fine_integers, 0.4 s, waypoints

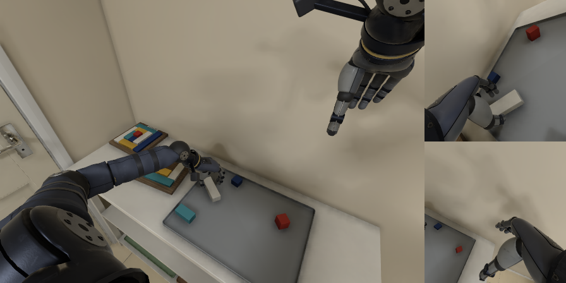R 506 55 1302, 0 0 -100, 100 0 0, 96, tips 15 -12 123, 21 106 124, 4 106 125, -13 107 122, -28 104 102. L 525 364 856, 1 -1 -100, -86 50 -1, 47, tips 15 -16 125, 24 -78 126, 7 -77 125, -10 -41 66, -21 -39 60. Base. Camera 118 52 1492, 62 47 -63, 60 -80 0
50595,5492,130227,-22214,-22206,16,9600,1495,-1202,12307,2111,10564,12424,395,10632,12533,-1254,10667,12163,-2815,10435,10223,52460,36428,85615,-15654,27183,-198,4689,1472,-1579,12455,2419,-7797,12566,668,-7740,12507,-998,-4050,6646,-2097,-3873,6005,0,0,0

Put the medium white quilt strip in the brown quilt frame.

50596,5478,130225,-22214,-22205,13,9600,1492,-1200,12307,2112,10562,12425,393,10631,12533,-1256,10666,12164,-2816,10434,10224,52443,36463,83487,-15658,27190,-192,3444,1472,-2429,12455,2419,-6897,12566,668,-6940,12507,-1004,-4062,6642,-2069,-3861,6010,2,4,0
